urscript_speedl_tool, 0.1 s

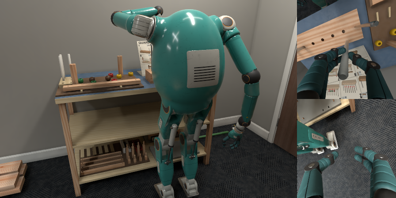R 541 824 1184, -22 94 25, 98 21 5, 39, tips 0 -29 145, 12 28 147, -12 28 147. L 67 187 1542, 0 100 0, -99 0 11, 4, tips 0 11 145, 12 -9 146, -12 -11 147. Base. Camera 1237, 0 37 93, 100 1 0

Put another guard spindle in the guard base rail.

speedl(in_tool([0.000, 0.000, 0.000, 0.00, 0.00, 0.00]), a=5) # right
rq_move(175) # right
set_thumb([0.000, 0.000, 0.000]) # right
set_index([0.000, 0.000, 0.000]) # right
set_middle([0.000, 0.000, 0.000]) # right
speedl(in_tool([-0.062, -0.270, -0.010, -0.04, -0.02, 0.34]), a=5) # left
rq_move(255) # left
set_thumb([0.000, 0.000, 0.000]) # left
set_index([0.000, 0.000, 0.000]) # left
set_middle([0.000, 0.000, 0.000]) # left
set_base([0.000, 0.000, 0.00])
